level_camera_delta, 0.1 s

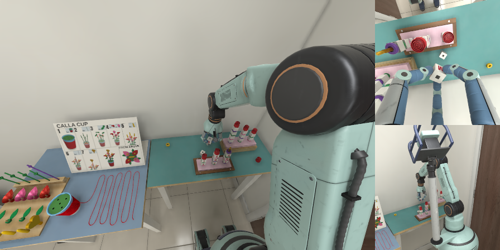R 123 543 417, -1 100 1, -84 -1 54, 25, tips 0 -19 146, 19 10 147, -19 10 147. Base. Camera 1523, 0 72 69, 100 0 0

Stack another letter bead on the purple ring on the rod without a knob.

R541476481499469499485t500502499i493498497m508498496 B500500500
